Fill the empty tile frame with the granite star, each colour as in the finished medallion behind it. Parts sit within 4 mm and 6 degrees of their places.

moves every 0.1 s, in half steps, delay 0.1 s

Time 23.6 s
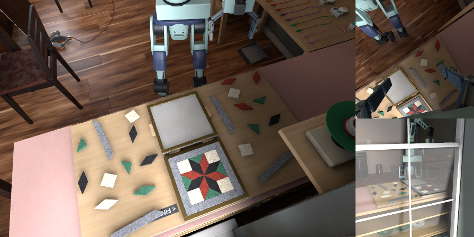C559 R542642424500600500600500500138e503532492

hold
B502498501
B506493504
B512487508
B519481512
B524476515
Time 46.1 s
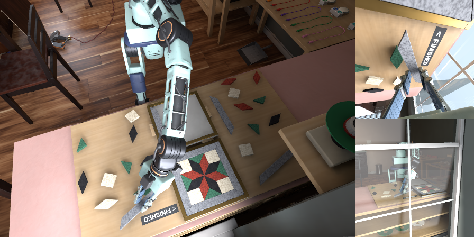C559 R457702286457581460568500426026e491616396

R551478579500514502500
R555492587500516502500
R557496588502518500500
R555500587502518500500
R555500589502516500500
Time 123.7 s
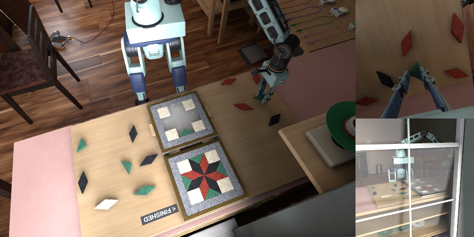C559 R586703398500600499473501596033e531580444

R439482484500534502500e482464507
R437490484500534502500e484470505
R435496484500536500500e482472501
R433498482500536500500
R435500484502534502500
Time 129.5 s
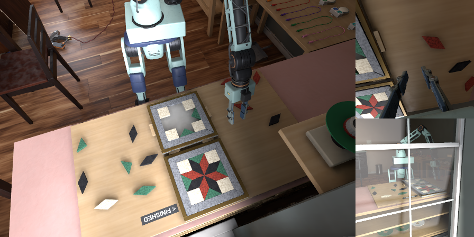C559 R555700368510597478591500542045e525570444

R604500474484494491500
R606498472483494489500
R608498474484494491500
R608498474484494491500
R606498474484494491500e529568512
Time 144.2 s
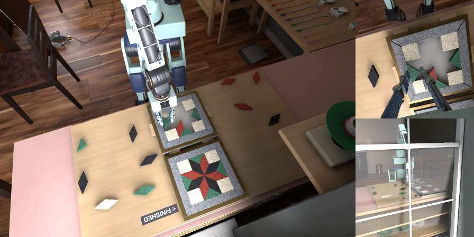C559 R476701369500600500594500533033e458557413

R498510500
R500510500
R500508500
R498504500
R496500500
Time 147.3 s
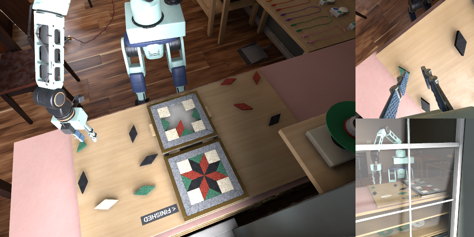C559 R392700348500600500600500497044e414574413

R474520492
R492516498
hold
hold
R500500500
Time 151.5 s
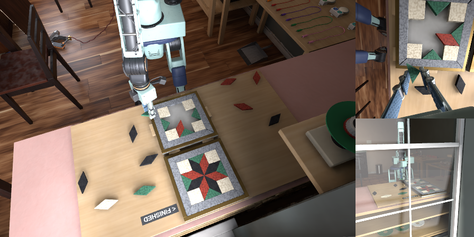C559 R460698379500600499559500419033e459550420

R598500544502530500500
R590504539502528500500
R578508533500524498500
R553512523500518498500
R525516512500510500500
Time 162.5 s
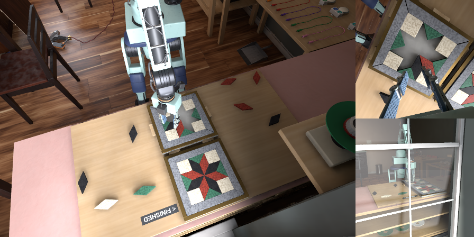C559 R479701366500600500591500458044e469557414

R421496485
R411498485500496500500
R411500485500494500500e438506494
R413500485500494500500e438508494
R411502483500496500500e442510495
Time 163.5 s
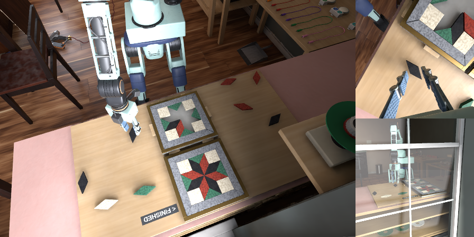C559 R439703359500600500593500465044e441561411

R500506500e502504496
Re502500498
hold
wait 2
R502504500
R502510500
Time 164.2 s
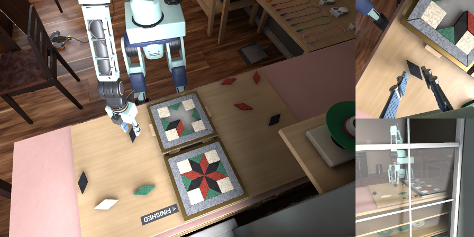C559 R439705359500600500594500465044e441562410

R500516500
R500520500
R500518500
R500510500
hold
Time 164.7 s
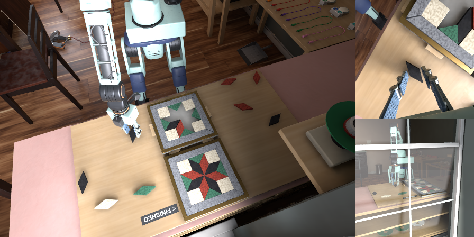C559 R439709359500600500594500465044e441565408

hold
R500500500500500500481
hold
hold
hold
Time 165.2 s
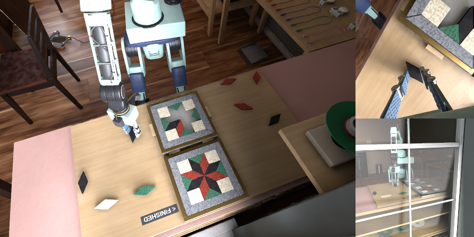C559 R439709359500600500594500465034e441565408

hold
hold
R500498500
R500484500
R504470500500498500500
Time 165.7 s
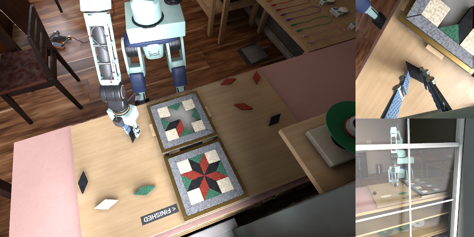C559 R439709359500600500594500465033e441565408

R516456507500490500500
R529454518500480500500
R550464529500472502500
R570480538502468502500
R580492543502468500500
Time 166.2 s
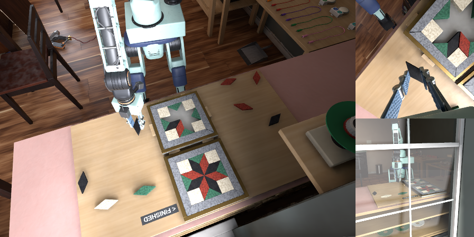C559 R447698364500600499598500481033e445556414

R582498543502466500500
R580500543500468500500
R580500543500468498500
R582502543502468498500
R580502543502468500500
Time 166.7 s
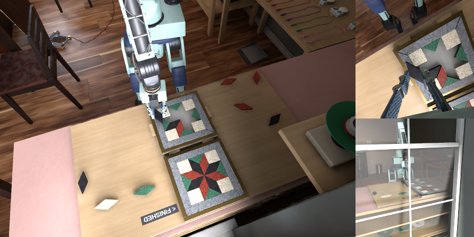C559 R470698376500600500599500513033e456551418

R568506538500472500500
R552510529500476498500
R529514516502486498500
R512516505
R502510500
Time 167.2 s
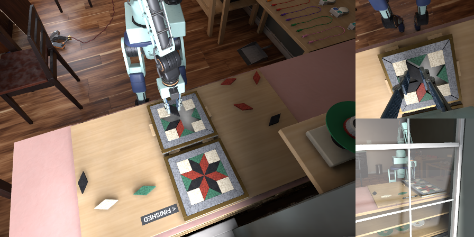C559 R484700383500600500594500533033e465551419

R500504500498500500500
R500500500
hold
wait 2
R500502500
R500504498
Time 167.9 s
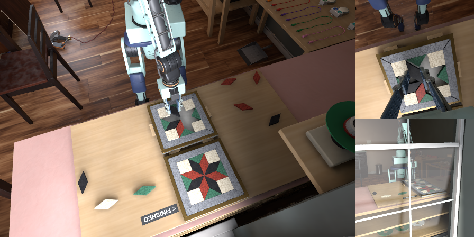C559 R485701383500600500594500533033e466552418

R500506498
R500508500
R500510500
R500510500
R498508502
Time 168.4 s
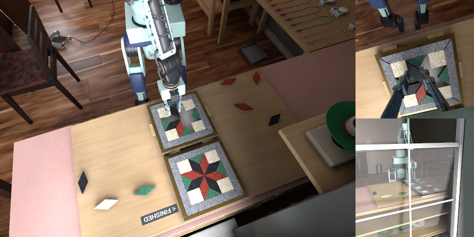C559 R485703383500600500594500533033e466553417

R496502504
R498500504
R498500502
hold
hold
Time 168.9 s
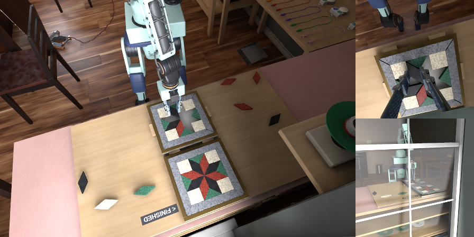C559 R484704384500600500594500533033e467554416

hold
R502500500500500500511
hold
R500500500
hold
R496494498
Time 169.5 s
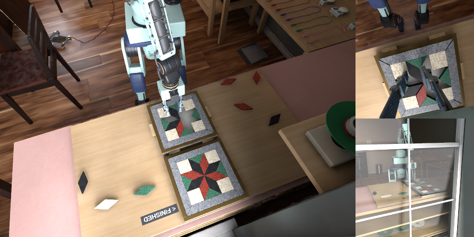C559 R484704384500600500594500533044e467554416

R492480494500502500500e481488509
R479476483498504500500e471488510
R460482466496508500500
R443490451496510498500
R430494438496512498500
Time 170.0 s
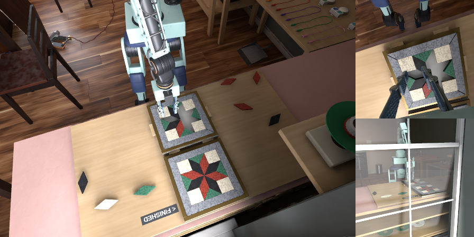C559 R478700378500600498596500529044e461552418

R422498433496514500500
R422500433496514500500
R424500433496512500500
R424500433494512500500
R422500431494514500500
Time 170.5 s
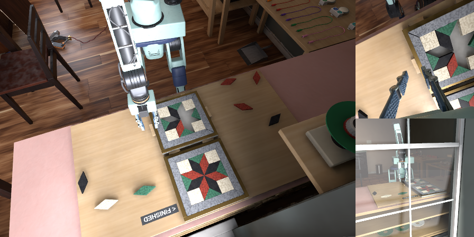C559 R456699360501600494599500517044e447556414

R424500433494514500500
R424500431494514500500
R424500433494514500500
R424500433494512500500
R424500433494512502500
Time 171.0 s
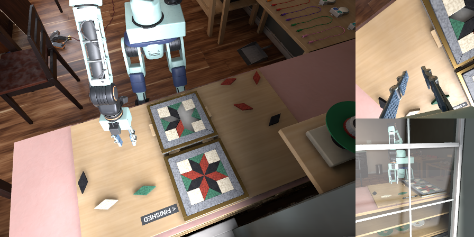C559 R435700342501599490600500504044e436564410

R424500431494514502500
R424500431494514502500
R424498433494514502500
R424498433494514500500
R422500433494512500500
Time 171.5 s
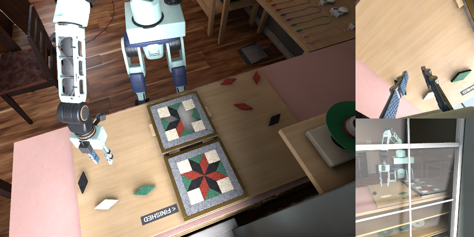C559 R413699323499599486600500491044e427577404

R422502431494512502500
R432506438494512502500
R443514447494512502500
R460518464496508502500
R483518483
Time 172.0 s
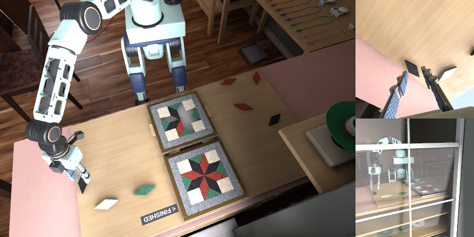C559 R394702307497598482598499480044e422599398

R494514494
hold
hold
hold
hold
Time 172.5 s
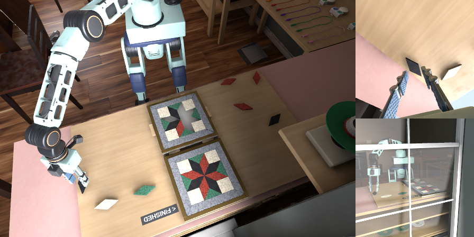C559 R393704306496598482598500479044e421604397

hold
R502504500
R502510500
R500518500
R500522500
R500518500
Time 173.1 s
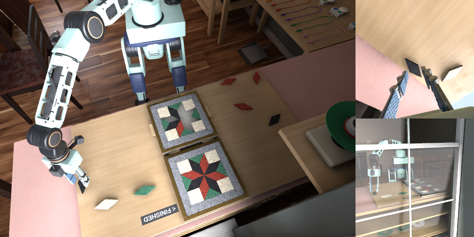C559 R393706306496598482598500479044e422606397

R500508500
R500504500
hold
hold
hold
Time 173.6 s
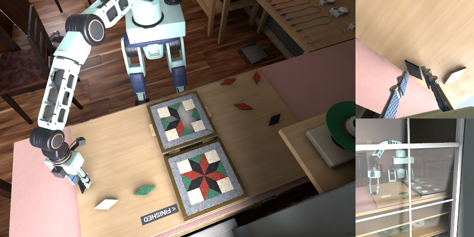C559 R393709306496598481598500479044e422607397

R500500500500502500481
hold
hold
hold
hold
hold
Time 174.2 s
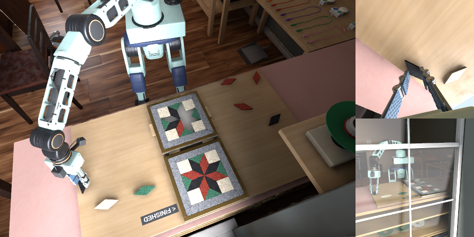C559 R393709306496598482598500478033e422607397

R500490500
R500474500500498500500
R510458507500496500500
R529448518500494500500
R552454531500490500500e507408520
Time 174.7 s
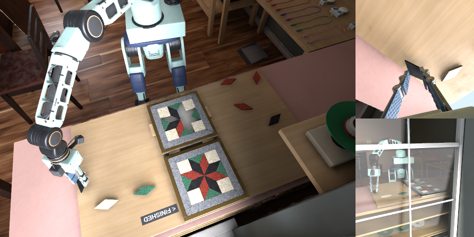C559 R394704306496598481598500480033e422602398

R576472545500488500500e515406525
R589490553502488500500e525418523
R595498554502486500500
R595502556502486500500
R595502556502486498500
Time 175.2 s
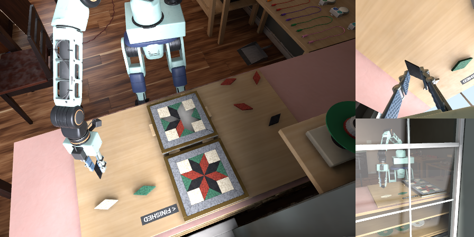C559 R415697318498598480600501491033e427578404

R595500556502486498500
R593500554502486498500
R595500554502486500500
R595500554502486500500
R593500554502488500500
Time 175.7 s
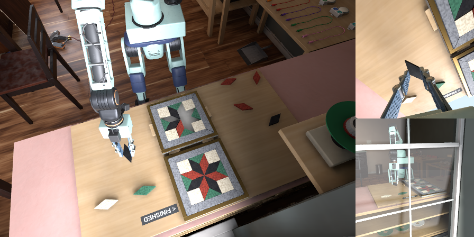C559 R441697333500598480600500504033e439565408

R593502554502488498500
R593500554500486498500
R595500554500486500500
R595500554502486500500
R595500554502486500500
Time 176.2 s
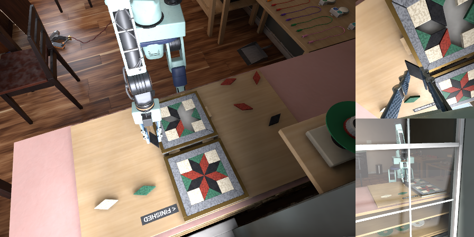C559 R467697347503598480599500517033e454558412

R593500554502486500500
R593500552500486500500
R587504549500488498500
R572508540500490498500
R548512527502492500500
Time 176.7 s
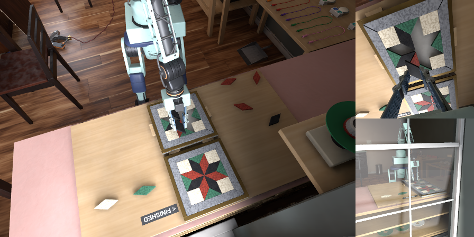C559 R493698362505598481596500529033e470554417

R523516513
R508514504500498498500
R500508500
hold
R500500500
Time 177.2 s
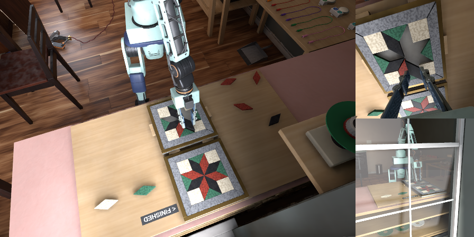C559 R500701365507598482594500533033e475555417

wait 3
R500500500
R500502500500502500500
R500506500
R500508500
R500510500
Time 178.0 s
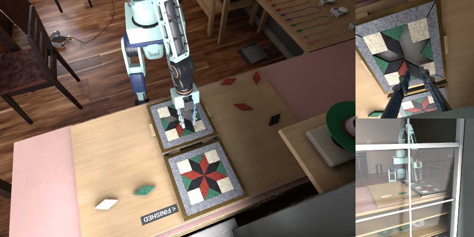C559 R500702366507598482595500532033e476556417

R500510500
R500508500
R500504498
hold
R500500498
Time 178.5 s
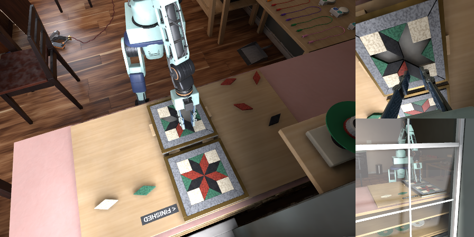C559 R500704365507598482595500532033e476557415

hold
hold
R500500498500500500511
hold
hold
hold
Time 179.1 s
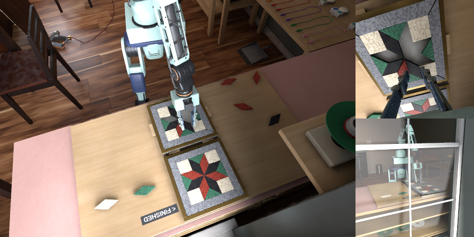C559 R500704365507598482595500532043e476557415

R504494504
R510482509
R525478520
R544484537502500502500
R563492550504502502500
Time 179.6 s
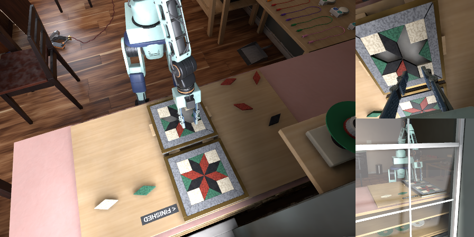C559 R503701367507598482595499533044e477555418

R575498559506502502500
R582500565506502502500
R586500567506502500500
R586500567506502500500e550502531
R584500567504502502500e548504531
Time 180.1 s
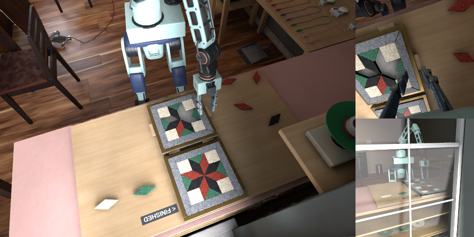C559 R523700383504599487595500531044e493554427

R582500567504502502500e548506533
R582500567506502500500e548508533
R584500567506502500500e546512533
R584502567506502500500
R584500567506502500500
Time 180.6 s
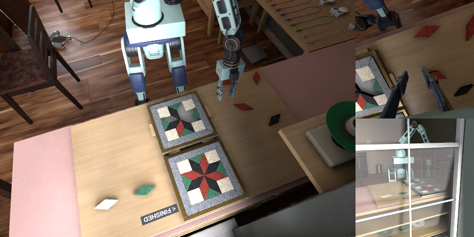C559 R546700401502600491596500529044e506556436

R584500567506502500500
R584500567504502500500
R586500567504502500500
R584500567506502500500
R584502567506502500500
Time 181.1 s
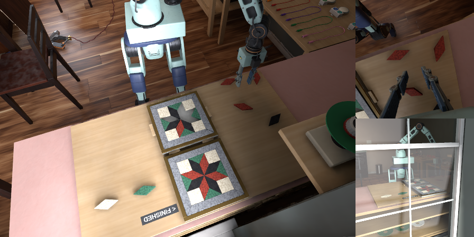C559 R570700420501600495596500527044e518561446

R575506560504502500500
R563514550504502500500
R542518533
R519520515502500500500
R506516502
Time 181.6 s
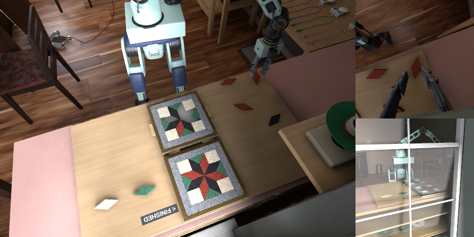C559 R588703434499600499597501525044e528570452

hold
hold
hold
hold
hold
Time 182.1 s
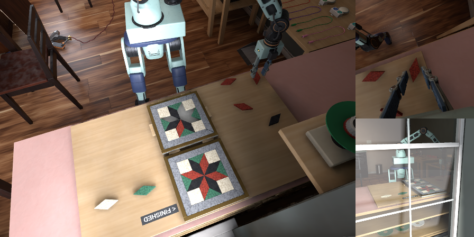C559 R589705435500600500597501525044e529572451

R498504500
R498510502
R498518500
R500522500
R500518500
R500510500
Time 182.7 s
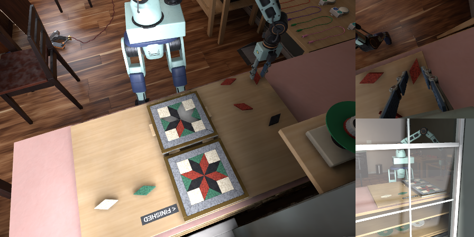C559 R589708435499600500597501525044e530574451

hold
hold
hold
R500500500500500500481
hold
hold
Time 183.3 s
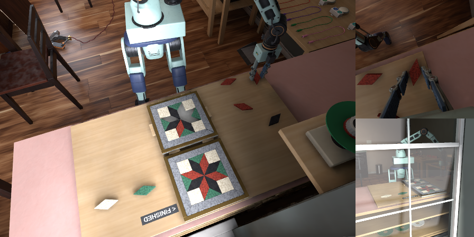C559 R589709435500600500597500525042e531575451

hold
hold
hold
R500490500
R500474500500500500490
